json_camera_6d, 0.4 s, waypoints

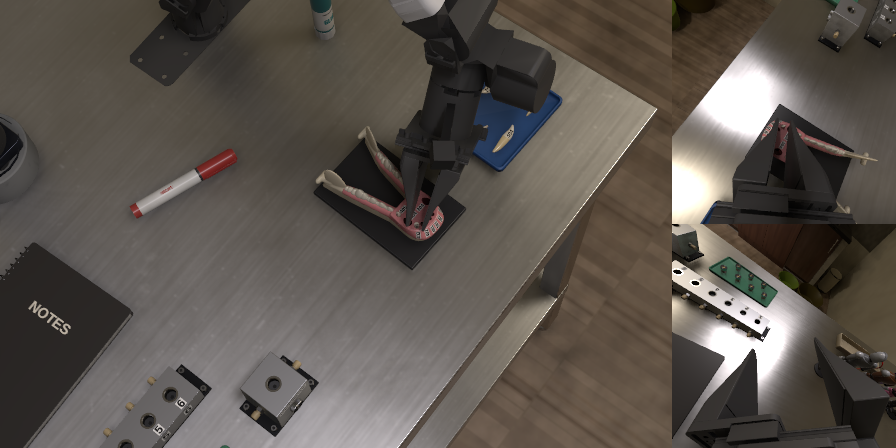R -390 262 1051, 76 61 23, -16 52 -84, 75. L 89 -7 1209, -18 87 46, -94 -29 17, 15. Camera 1166, -8 -39 -92
{"right": {"position": [-0.390, 0.262, 1.051], "rotation": [0.628, -0.603, -0.492, -0.160, 0.519, -0.840], "gripper": 0.075}, "left": {"position": [0.089, -0.007, 1.209], "rotation": [-0.276, 0.402, -0.873, -0.943, -0.286, 0.167], "gripper": 0.015}}

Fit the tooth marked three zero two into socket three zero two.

{"right": {"position": [-0.390, 0.262, 1.051], "rotation": [0.628, -0.603, -0.492, -0.160, 0.519, -0.840], "gripper": 0.075}, "left": {"position": [0.085, -0.022, 1.193], "rotation": [-0.280, 0.398, -0.874, -0.944, -0.281, 0.175], "gripper": 0.015}}
